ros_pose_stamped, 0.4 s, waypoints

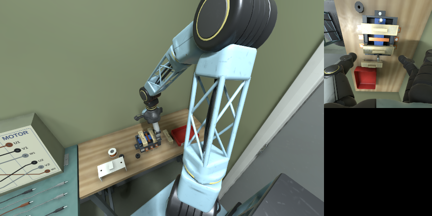R 500 -136 975, 1 -1 -100, 98 -19 1, 120, tips 0 -73 176, 30 124 157, 0 70 179, -30 125 157. Camera 8 154 1648, 61 -44 -66, -59 -81 0
pose: {position: {x: 0.5001, y: -0.1365, z: 0.9751}, orientation: {x: 0.772, y: 0.636, z: -0.001, w: 0.006}}
gripper: {position: 0.1196}
thumb: {thumb_x: 0.0000, thumb_y: -0.0727, thumb_z: 0.1758}
index: {index_x: 0.0303, index_y: 0.1245, index_z: 0.1571}
middle: {middle_x: 0.0000, middle_y: 0.0702, middle_z: 0.1785}
ring: {ring_x: -0.0303, ring_y: 0.1248, ring_z: 0.1569}

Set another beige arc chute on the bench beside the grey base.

pose: {position: {x: 0.5022, y: -0.1305, z: 0.9745}, orientation: {x: 0.771, y: 0.637, z: 0.001, w: 0.003}}
gripper: {position: 0.1194}
thumb: {thumb_x: 0.0000, thumb_y: -0.0724, thumb_z: 0.1758}
index: {index_x: 0.0303, index_y: 0.1243, index_z: 0.1573}
middle: {middle_x: 0.0000, middle_y: 0.0704, middle_z: 0.1783}
ring: {ring_x: -0.0303, ring_y: 0.1249, ring_z: 0.1575}
